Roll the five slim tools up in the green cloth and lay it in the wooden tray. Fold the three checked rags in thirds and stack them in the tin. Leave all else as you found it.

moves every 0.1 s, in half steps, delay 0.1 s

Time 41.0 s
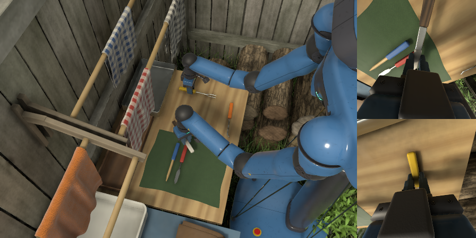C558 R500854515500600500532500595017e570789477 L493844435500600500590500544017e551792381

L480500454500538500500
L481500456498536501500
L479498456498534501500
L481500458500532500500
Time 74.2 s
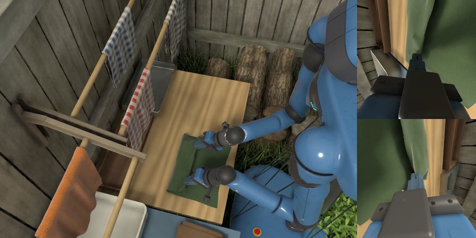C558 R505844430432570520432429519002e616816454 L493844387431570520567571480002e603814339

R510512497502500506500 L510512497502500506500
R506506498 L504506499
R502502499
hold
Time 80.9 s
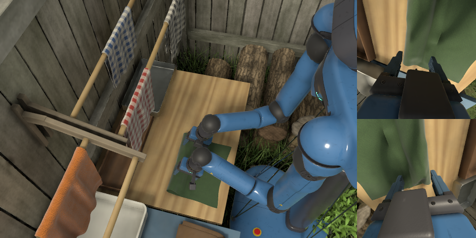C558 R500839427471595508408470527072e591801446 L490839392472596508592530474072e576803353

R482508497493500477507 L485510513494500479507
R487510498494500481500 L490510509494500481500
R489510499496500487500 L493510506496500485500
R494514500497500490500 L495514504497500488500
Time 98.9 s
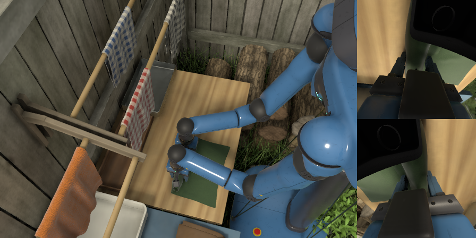C558 R494853426500600500404500528048e572793444 L486853396501600500596499472048e557799362

hold
hold
R500500500500500500496 L500500500500500500496
hold
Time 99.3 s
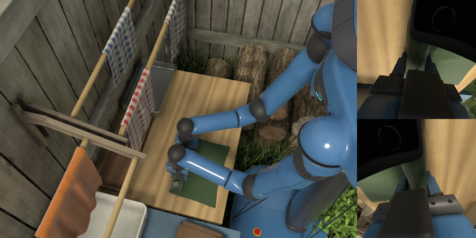C558 R494853426500600500404500528044e572793444 L485853396501600500596499472044e557799362

R500500500500500500497 L500498500500500500496
hold
hold
hold
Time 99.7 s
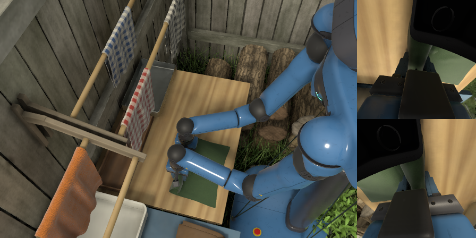C558 R494853426500600500404500528041e572793444 L485853396501600500596499472040e557799362

hold
hold
hold
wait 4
L500500500
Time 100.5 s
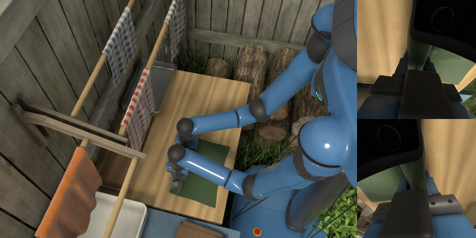C558 R494853426500600500404500528041e572793444 L485853396501600500596499472040e557799362

hold
hold
hold
hold
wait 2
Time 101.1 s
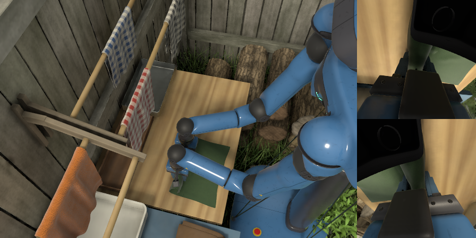C558 R494853426500600500404500528041e572793444 L485853396501600500596499472040e557799362

hold
hold
hold
hold
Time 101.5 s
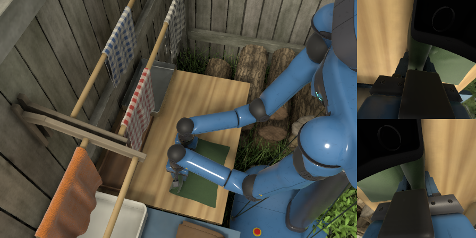C558 R494853426500600500404500528041e572793444 L485853396501600500596499472040e557799362

hold
hold
hold
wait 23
R500498500500500500496 L500500500501500502496
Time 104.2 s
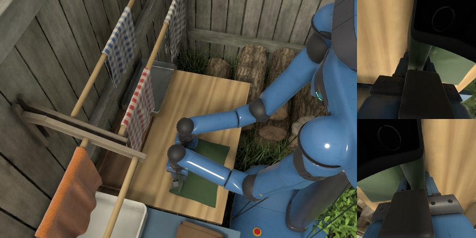C558 R494853426500600500404500528041e572793444 L485853396501600500596499472040e557799362

hold
L502500499500500500500
L500500500500500500496
L500500500
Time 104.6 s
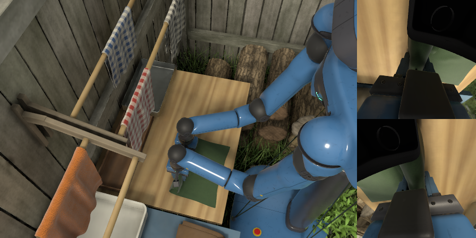C558 R494853426500600500404500528038e572793444 L485853396500600500596500472035e557799362

R502500499500500500496 L500500500500500500497
hold
hold
R500502500500502500496 L500502500499500498496
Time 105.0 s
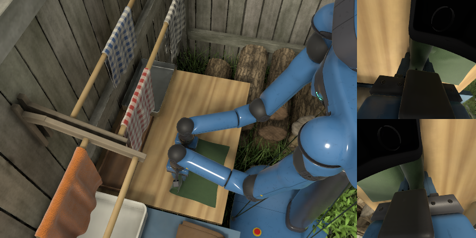C558 R494853426500600500404500528034e572793444 L485853396500600500596500472034e557799362

hold
R500500500501500502500 L500502500500498500500
hold
R500502500500500500496
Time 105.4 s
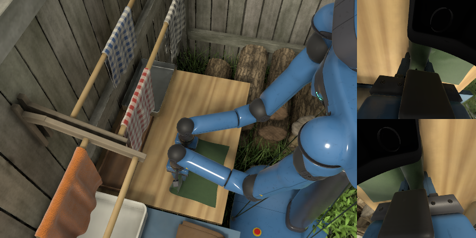C558 R494853426500600500404500528033e572793444 L485853396500600500596500471034e557799362

hold
L498500499500498500496
hold
hold
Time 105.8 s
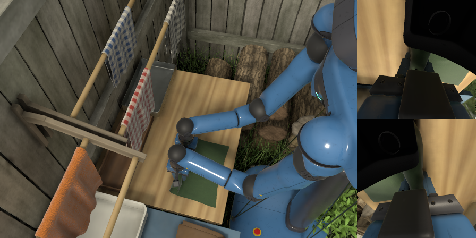C558 R494853426501600500404501528032e572793444 L486854396500600500596500472033e557799362

hold
hold
hold
hold
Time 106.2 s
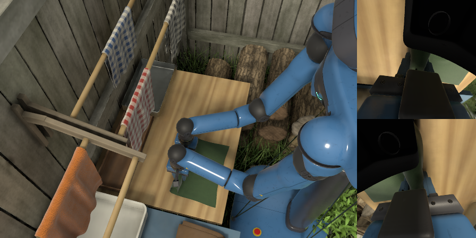C558 R494853426501600500404501528033e571793443 L486853396500600500596500471033e557799362

hold
hold
hold
hold
hold
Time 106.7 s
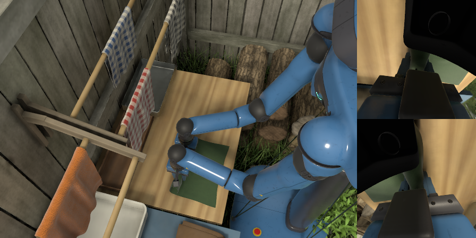C558 R494853426501600500404501528033e571793443 L486853396501600500596500472033e557799362

hold
L499500498
hold
hold
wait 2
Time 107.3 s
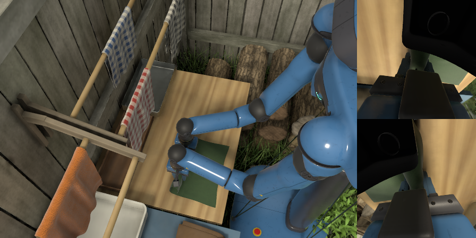C558 R494853426501600500404501528032e571793443 L486853396500600500596500471033e557799362

hold
hold
hold
hold
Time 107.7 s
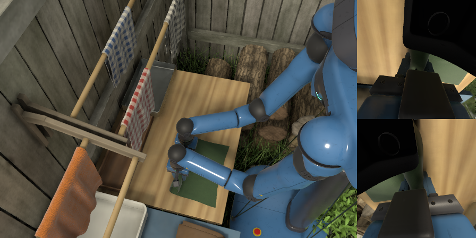C558 R494853426501600500404501528033e571793443 L486853396500600500596500472033e557799362

hold
hold
hold
hold
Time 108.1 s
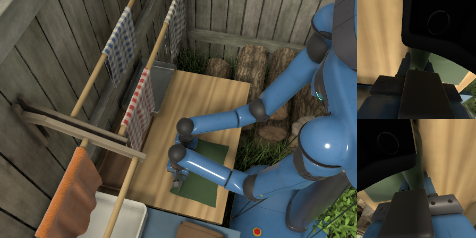C558 R494853426501600500404501528032e572793444 L486853396500600500596500472033e557799362

R501502502501500502506
hold
hold
hold
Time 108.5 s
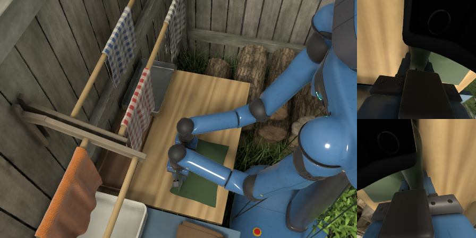C558 R494853426500600500404500529032e572793444 L486854396500600500596500472033e557799362

hold
R501502502500498500500
hold
hold
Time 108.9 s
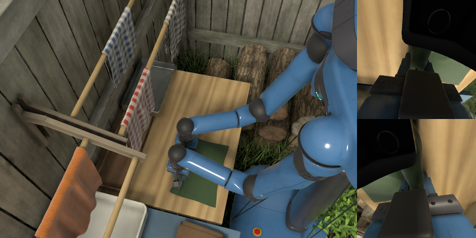C558 R494853426500600500404500528032e572793444 L486854396500600500596500472033e557799362

hold
hold
hold
L498498499500498500506
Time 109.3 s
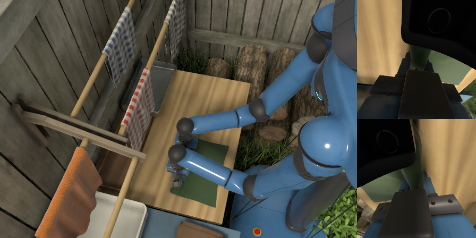C558 R494853426500600500404500528032e572793444 L486854396500600500596500472033e557799362

hold
hold
hold
hold
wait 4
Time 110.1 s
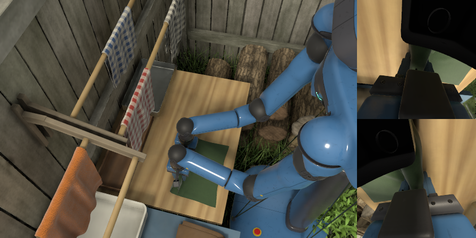C558 R494853426500600500404500528032e572793444 L486854396500600500596500472032e557799362

hold
hold
hold
hold
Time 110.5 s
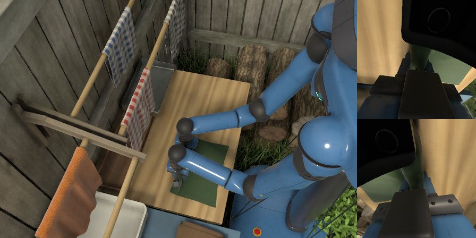C558 R494853426500600500404500528032e572793444 L486854396500600500596500472032e557799362

hold
hold
hold
hold
